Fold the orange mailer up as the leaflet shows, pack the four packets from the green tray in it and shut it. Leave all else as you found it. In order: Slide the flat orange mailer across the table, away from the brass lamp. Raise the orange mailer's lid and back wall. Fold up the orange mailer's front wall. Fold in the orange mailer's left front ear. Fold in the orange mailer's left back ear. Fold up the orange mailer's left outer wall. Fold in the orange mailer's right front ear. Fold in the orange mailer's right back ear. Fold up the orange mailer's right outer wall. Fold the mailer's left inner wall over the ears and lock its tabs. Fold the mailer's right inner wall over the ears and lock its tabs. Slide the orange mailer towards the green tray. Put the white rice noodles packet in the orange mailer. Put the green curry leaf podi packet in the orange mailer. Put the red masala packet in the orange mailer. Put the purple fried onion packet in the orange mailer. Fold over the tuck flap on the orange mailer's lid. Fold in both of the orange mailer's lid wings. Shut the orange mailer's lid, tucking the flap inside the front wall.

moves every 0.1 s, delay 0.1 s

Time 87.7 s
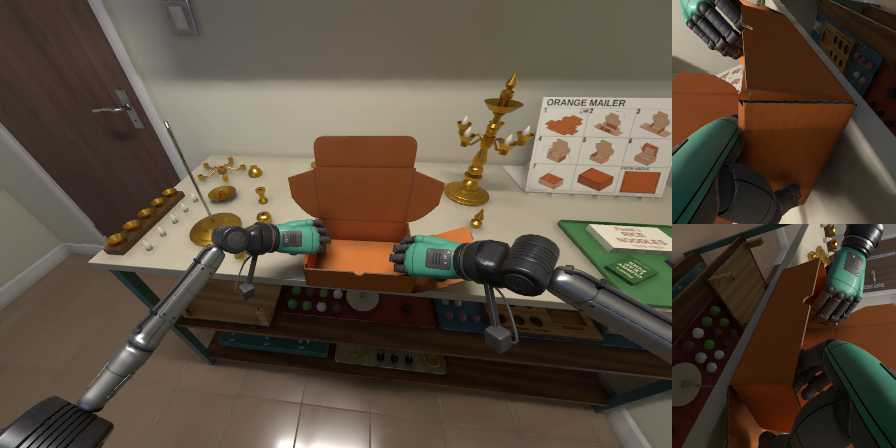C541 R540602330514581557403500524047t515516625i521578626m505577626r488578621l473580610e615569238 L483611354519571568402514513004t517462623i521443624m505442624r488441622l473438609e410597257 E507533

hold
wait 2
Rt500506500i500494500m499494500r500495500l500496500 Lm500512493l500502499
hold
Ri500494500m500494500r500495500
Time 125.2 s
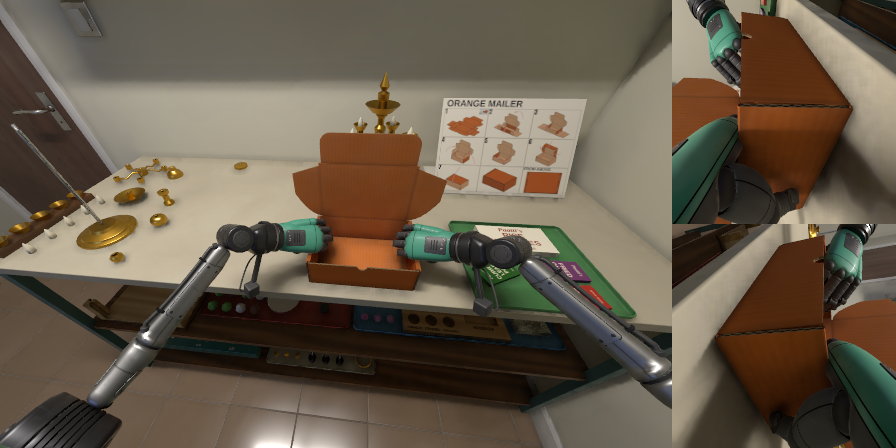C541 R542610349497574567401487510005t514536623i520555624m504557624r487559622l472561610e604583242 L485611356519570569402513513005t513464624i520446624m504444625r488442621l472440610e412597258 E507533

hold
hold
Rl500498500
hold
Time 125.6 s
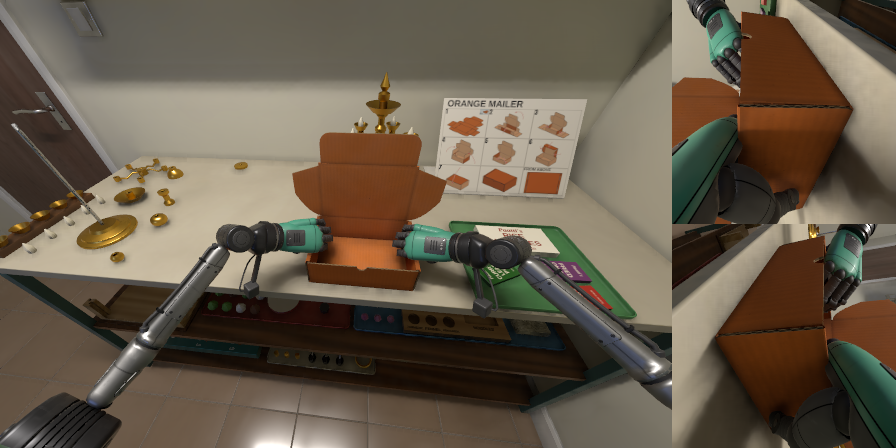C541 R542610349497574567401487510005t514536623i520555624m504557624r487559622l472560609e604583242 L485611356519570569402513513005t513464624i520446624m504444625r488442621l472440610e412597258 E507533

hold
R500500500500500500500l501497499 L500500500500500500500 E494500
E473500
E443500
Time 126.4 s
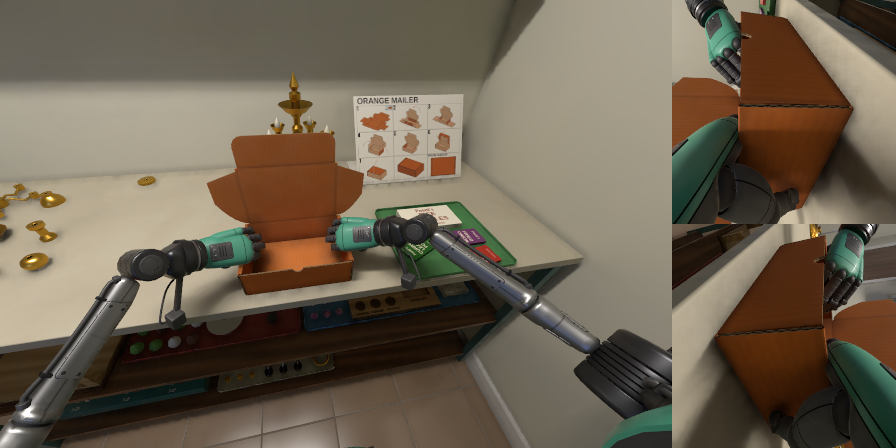C541 R494610357473574561404487473005t514536623i521555624m504557625r487559622l472560610e591584280 L438611342491570571404512476005t513464624i520446625m504444625r488442621l472440610e407597224 E485533

hold
hold
hold
hold
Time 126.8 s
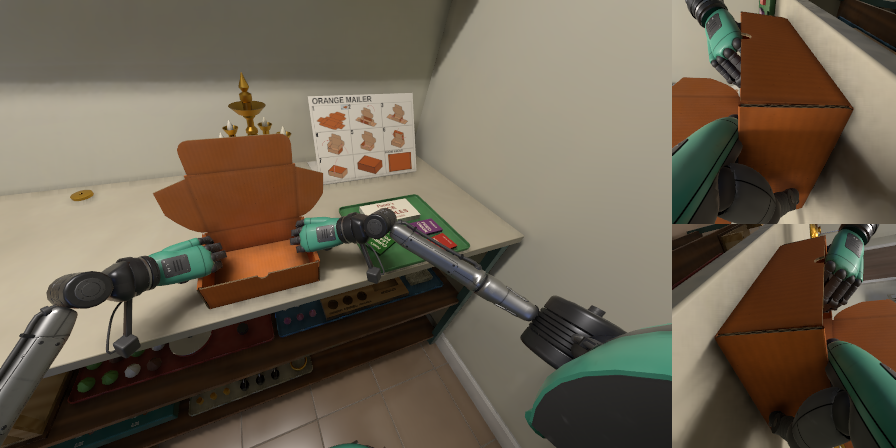C541 R485610356469574559407487467007t514535624i521556624m504558625r487559622l472561610e587584286 L431611337486570570406513469007t513466624i520445625m504443625r488442622l472440610e407598218 E481533

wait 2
Rt502511496i500496498m500498499r500499500l500499500 Lt502487496i500505498m500503498r500502499
Rt500502500i500499500m500499500r500499500l500499500 Lt500498500i500501500m500501500r500501500l500501500
Rt500499500i500501500m500501500r500501500l500501500 Lt500501500i500499500m500499500r500499500l500499500
Rt500499500i500502500m500502500r500502500l500502500 Lt500501500i500498500m500498500r500498500l500498500
Rt500499500i500502500m500503500r500503500 Lt500501500i500498500m500498500r500497500l500498500
Rt500498500i500503500m500503500r500503500l500503500 Lt500502500i500497500m500497500r500497500l500497500
Rt500492500i500508501m500508500r500508500l500510499 Lt501507500i500492500m500492500r500493500l501493499
Rt501486500i500514501m500513500r500512500l500511500 Lt501510500i500488500m500489500r500491500l500489499
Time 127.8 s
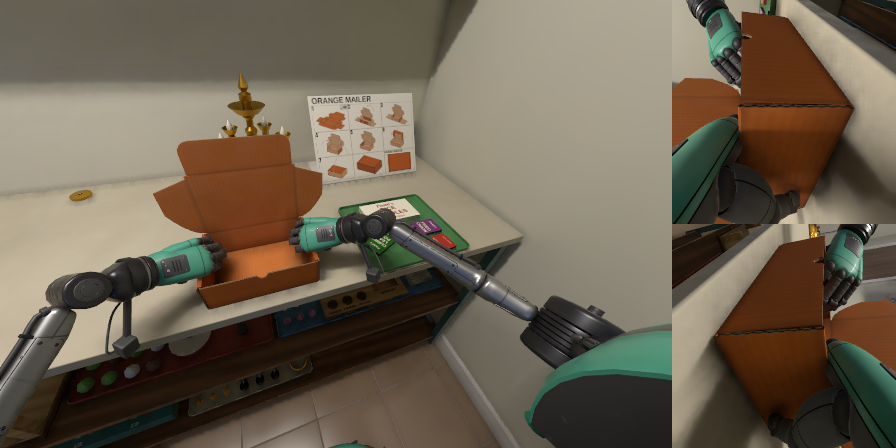C541 R485610356468574559407487467012t514533624i521559624m504561625r487562622l472564610e587584286 L431611337486570570406513469012t513468624i520442625m504440625r488438622l472437610e407598218 E481533

Rt501482500i500519501m500513500r500516500l500513500 Lt502508500r500492500l500491499
Rt501481501i500520501m500515501r500518500l500517500 Lt501504500i501494500
Rt501481501i500520500m500517501r500514500l501516499 Ll500499500
Rt500481500i500518500m500519501r500516500l500515497
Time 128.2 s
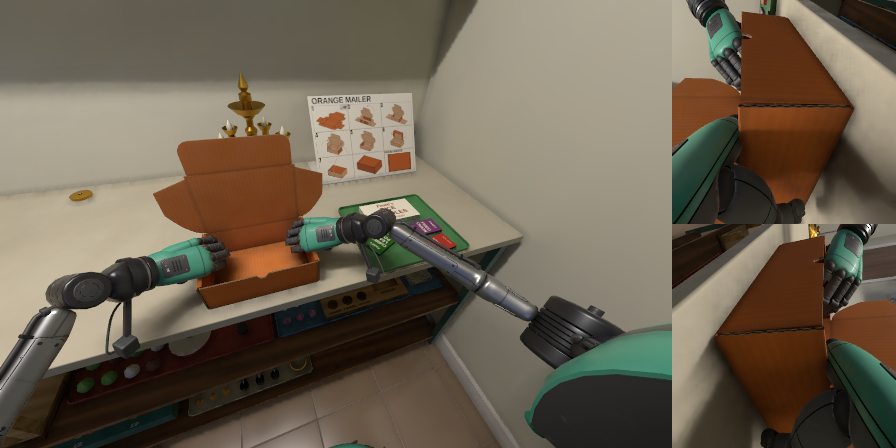C541 R485610356468574559407487467052t515513624i521581626m504578625r487582622l472583610e587584286 L431611337487570570406513469031t515476624i521431625m504430625r488430622l472427609e407598218 E481533

Rt500482500i500518500m500520500r500516499l500513496
Rt500484498i500513499m500519499r500519499l500512495
Rl500509496
Ri500504499l499506497
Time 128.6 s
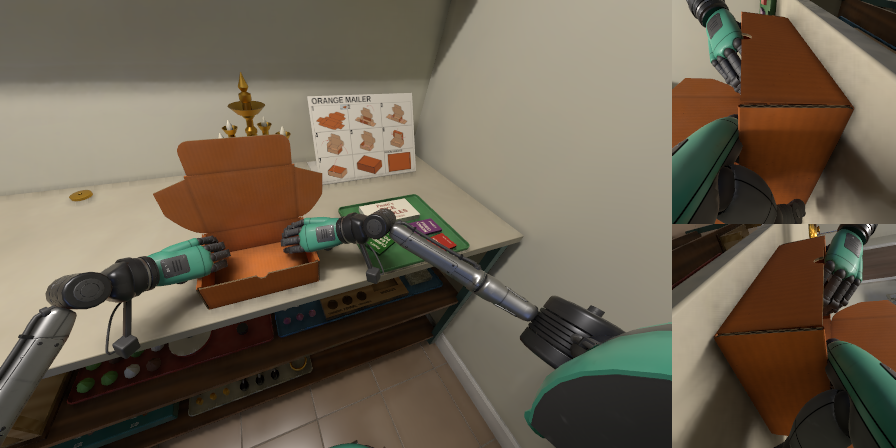C541 R485610356468574559407487467096t515491624i521602625m504603626r487603622l473600605e587584286 L431611337487570570406513469031t515476624i521430625m504430625r488429622l472427609e407598218 E481533

Rm500502500l499504498
hold
hold
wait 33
R500492500 L501493499498500499500
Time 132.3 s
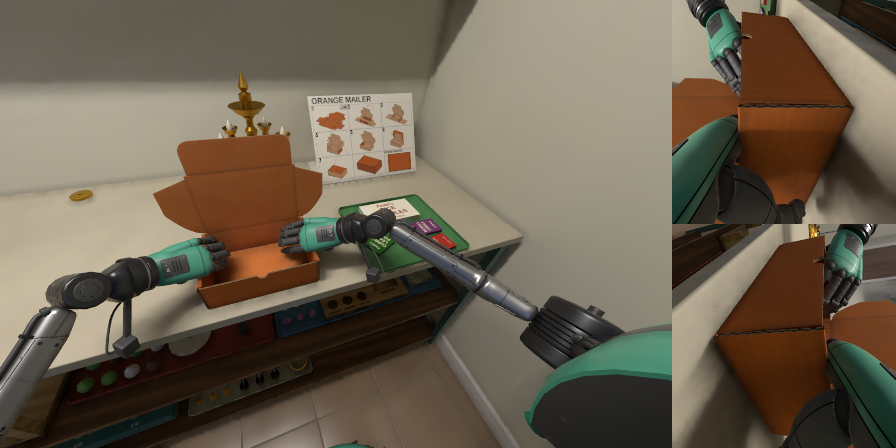C541 R485610356468574559407487467096t515488623i521606624m504607625r487607621l472605602e587584286 L431611337487570570406513469031t515476624i521430625m504430625r488429622l472427609e407598218 E481533

R500473500 L502476496491500498500
R502457500 L502461493485500497500
R508453498499502500500 L502458492482499496500
R515460496498504501500 L501463492483497495500
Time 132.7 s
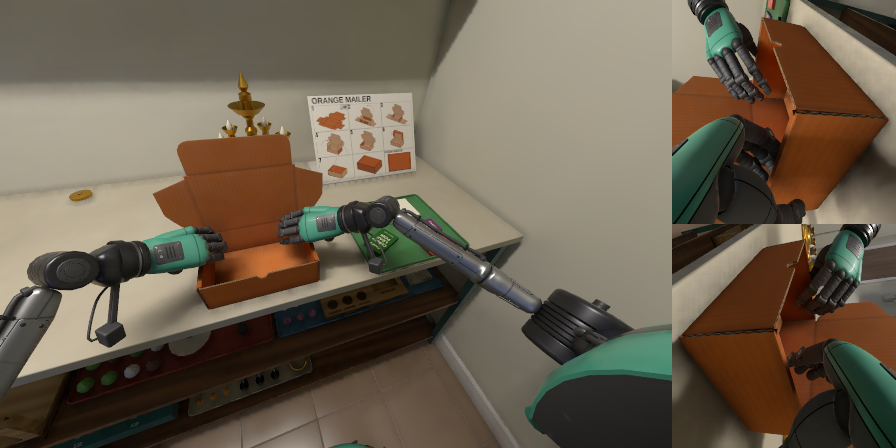C541 R486597356468574559407487467096t515488623i521606624m504607625r487607621l472605602e589579289 L431600335489580558406511467031t515476624i521430625m504430625r488429622l472427609e403592227 E481533

R521477493497505501500 L498472494485494493500
R526492492496506501500 L494481496486491492500
R528497492496506501500 L491487497488489491500
R529498494496508501500 L490491497489488491500
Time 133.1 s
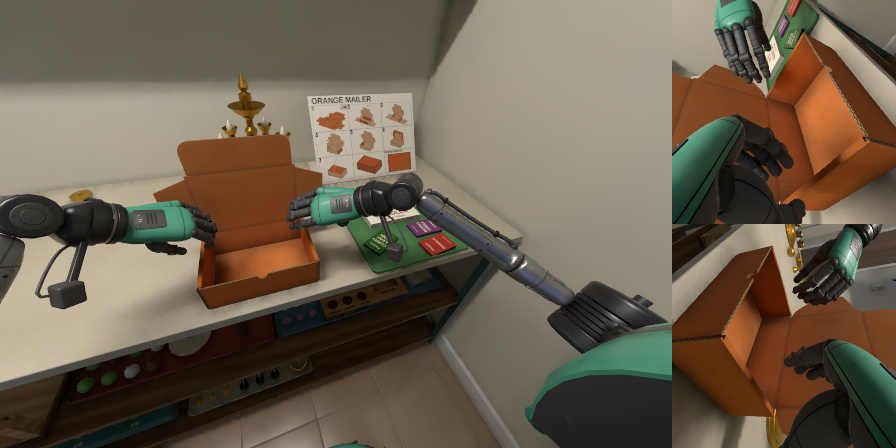C541 R497589352473577558404483477096t515488623i521606624m504607625r487607621l472605602e599574285 L429589331494593536413513452031t515476624i521430625m504430625r488429622l472427609e401587234 E481533

R531499499494512502500 L490493497490487492500
R531500505492515502500 L489493497490487492500
R526501512491516502500 L489493497490488491500
R521502517491517502500 L489493497490488491500
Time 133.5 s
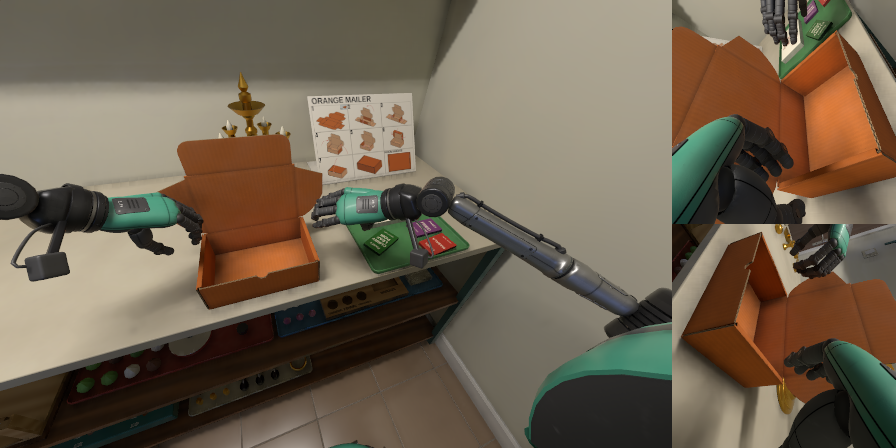C541 R509589353480581555402479495096t515488623i521606624m504607625r487607621l472605602e607567279 L425587330500597523424514437031t515476624i521430625m504430625r488429622l472427609e400586236 E481533

R517503520491517502500 L489494497490488491500
R515502521491516502500 L489493497489488492500
R515501520492516502500 L489493497489488492500e501497506
R516502520492517502500 L491494497492489493500
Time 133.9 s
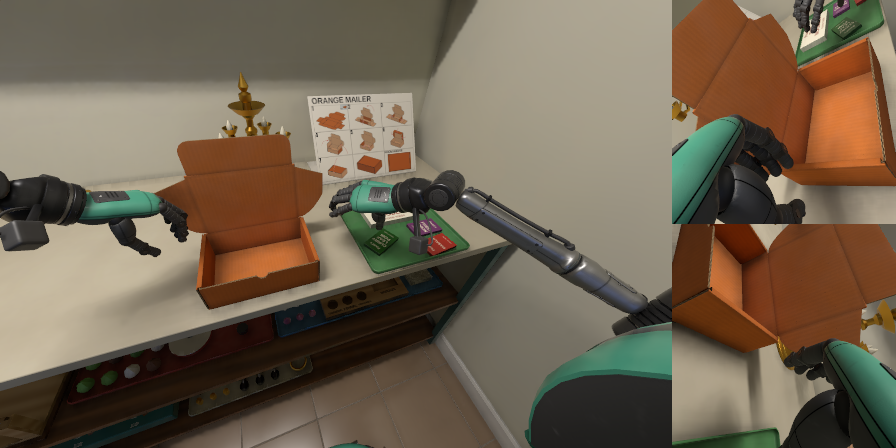C541 R518590362491588546406477526096t515488623i521606624m504607625r487607621l472605602e606568280 L421584328511599506441512420031t515476624i521430625m504430625r488429622l472427609e400584238 E481533

R515502521491517502500 L495497498496494496500
R515501521492516502500
R515502521492516502500
R515503521492516502500
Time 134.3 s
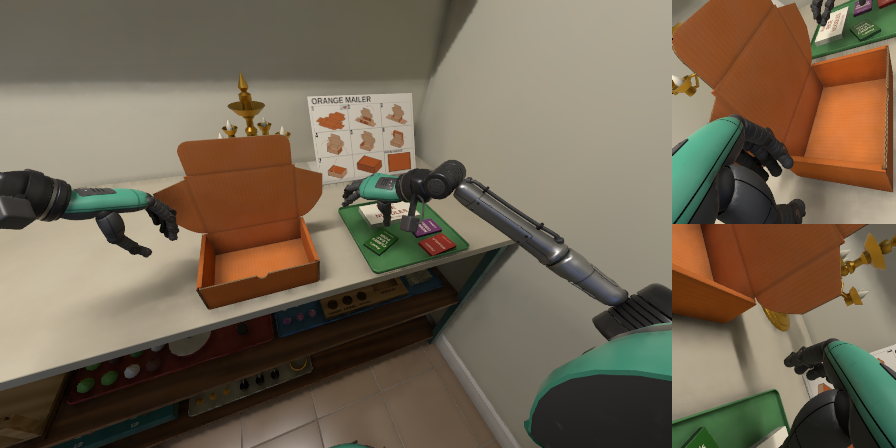C541 R524591370497593536415478548096t515488623i521606624m504607625r487607621l472605602e602570283 L419583327515599503446511417031t515476624i521430625m504430625r488429622l472427609e400584238 E481533

R515502521492516502500
R515502521492516502500
R515502521492516502500
R516502521491517502500
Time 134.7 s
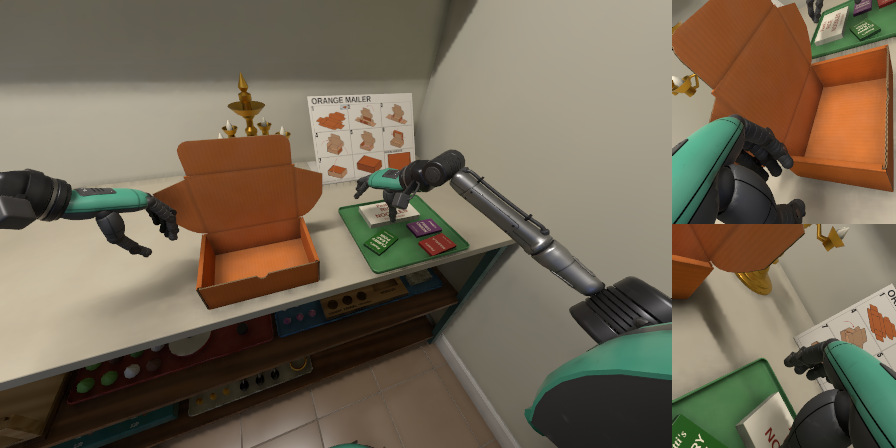C541 R531593379501597524430483570096t515488623i521606624m504607625r487607621l472605602e597572288 L419583327514599503445511417031t515476624i521430625m504430625r488429622l472427609e400584238 E481533

R516502521491517502500
R516502521492516502500
R516502521492516502500
R516507520492516501500
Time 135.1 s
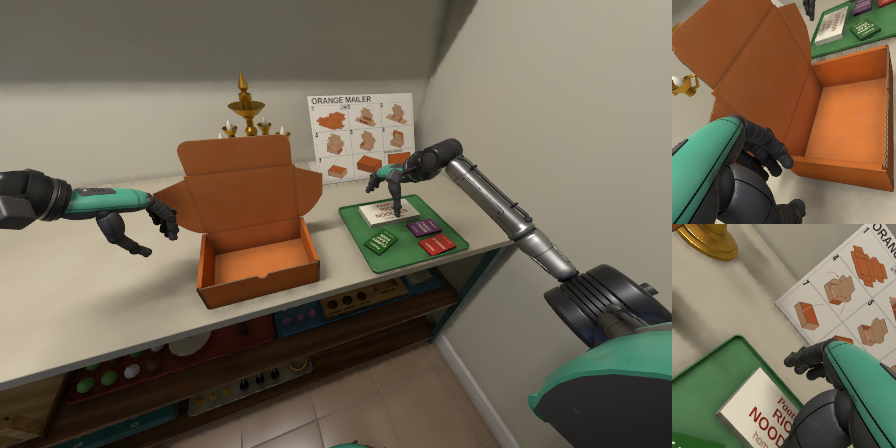C541 R538594388501599510450492586096t515488623i521606624m504607625r487607621l472605602e591571294 L419583327514599503445511417031t515476624i521430625m504430625r488429622l472427609e400584238 E481533

R514517518493514501500
R510521514495511501500
R505513507
hold
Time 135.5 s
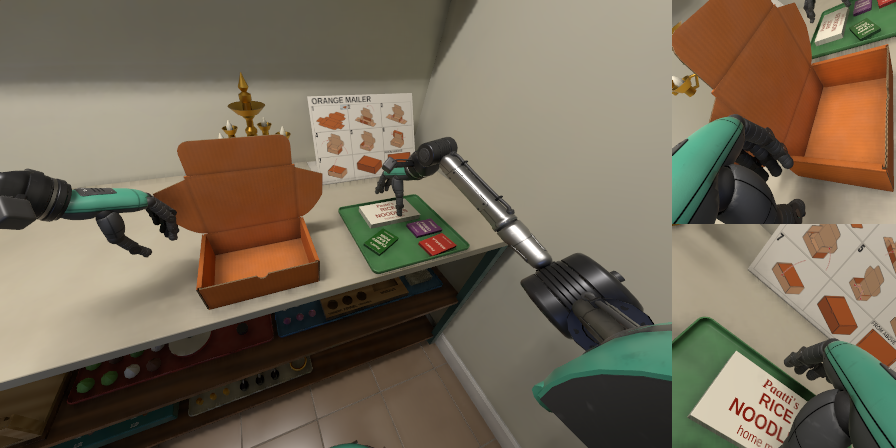C541 R543601394500600499467501594096t515488623i521606624m504607625r487607621l472605602e586572297 L419583327514599503445511417031t515476624i521430625m504430625r488429622l472427609e400584238 E481533

hold
hold
hold
hold
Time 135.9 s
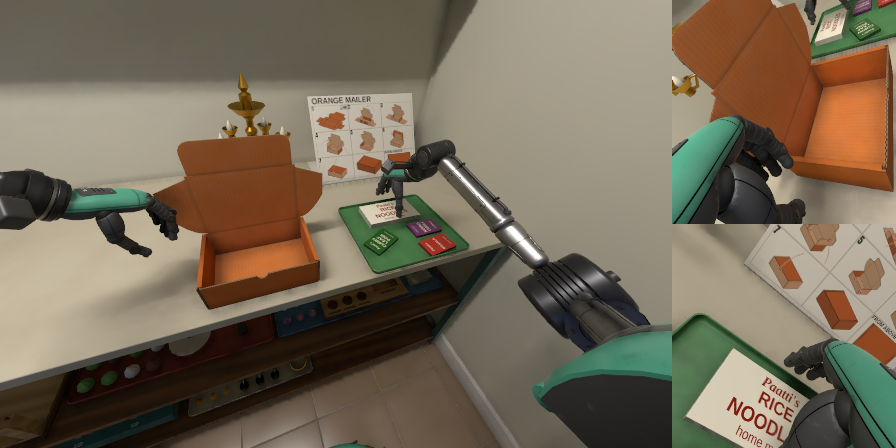C541 R543601394500600500467500594096t515488623i521606624m504607625r487607621l472605602e586572297 L419583327514599503445511417031t515476624i521430625m504430625r488429622l472427609e400584238 E481533

R501499500
hold
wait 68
R503513502
R506526503
